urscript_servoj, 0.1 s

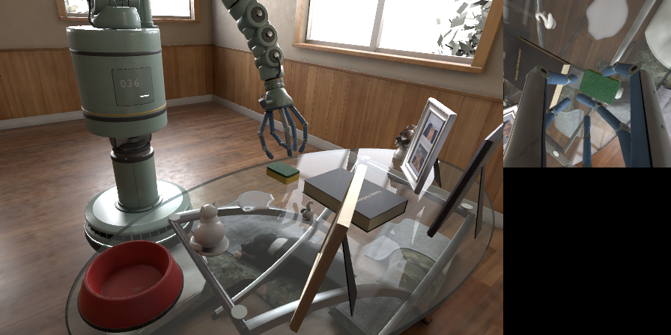R joints -5 27 -28 14 -21 9 -70, 536 332 622, 37 3 -93, -80 52 -30, 62, tips 0 -41 192, 53 -17 191, -9 -12 175, -33 45 192, -39 -13 192. Torso joints 65. Camera 1206 -314 1013, -72 54 -44, 59 81 4
servoj([-0.0955, 0.4631, -0.4813, 0.2520, -0.3651, 0.1604, -1.2229])
rq_move(168)
set_thumb([0.000, -0.041, 0.192])
set_index([0.053, -0.017, 0.191])
set_middle([-0.009, -0.012, 0.175])
set_ring([-0.033, 0.045, 0.192])
set_little([-0.039, -0.013, 0.192])
set_torso([0.065])

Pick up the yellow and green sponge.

servoj([-0.0861, 0.4758, -0.4790, 0.2500, -0.4356, 0.1576, -1.1789])
rq_move(169)
set_thumb([0.000, -0.042, 0.192])
set_index([0.052, -0.017, 0.191])
set_middle([-0.008, -0.012, 0.176])
set_ring([-0.033, 0.046, 0.192])
set_little([-0.040, -0.013, 0.192])
